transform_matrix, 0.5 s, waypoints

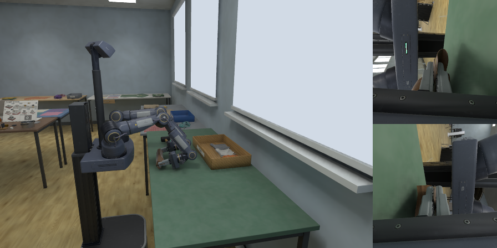R 357 -168 43, -97 5 -26, -26 2 97, 4. L 369 72 43, -97 5 -25, 25 -1 -97, 4. Base. Camera 260 -1587 688, 19 95 -25, 98 -19 0
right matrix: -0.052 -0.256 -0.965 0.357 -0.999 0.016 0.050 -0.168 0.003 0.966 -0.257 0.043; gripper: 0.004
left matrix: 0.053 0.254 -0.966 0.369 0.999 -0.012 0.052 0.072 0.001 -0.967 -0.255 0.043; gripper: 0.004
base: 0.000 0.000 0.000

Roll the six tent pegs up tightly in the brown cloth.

right matrix: -0.052 -0.268 -0.962 0.359 -0.999 0.016 0.050 -0.168 0.002 0.963 -0.268 0.043; gripper: 0.000
left matrix: 0.053 0.261 -0.964 0.372 0.999 -0.012 0.052 0.072 0.002 -0.965 -0.261 0.042; gripper: 0.000
